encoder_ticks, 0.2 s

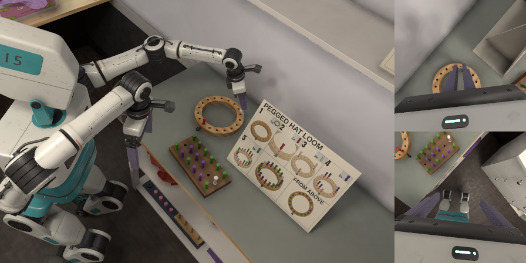R joints 149 10 -112 77 -32 98 -120, 372 -25 316, 0 0 -100, 0 -100 0, 128. L joints 107 39 -101 48 93 -80 22, 675 409 129, 33 7 -94, 22 -98 1, 14. Torso joints 212. Base. Camera 590 -592 1178, -6 61 -79, 98 19 8
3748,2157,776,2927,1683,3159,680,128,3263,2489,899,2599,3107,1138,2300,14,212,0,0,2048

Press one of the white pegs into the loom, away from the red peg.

3748,2157,776,2926,1683,3159,680,128,3260,2486,898,2592,3103,1144,2299,0,212,0,0,2048
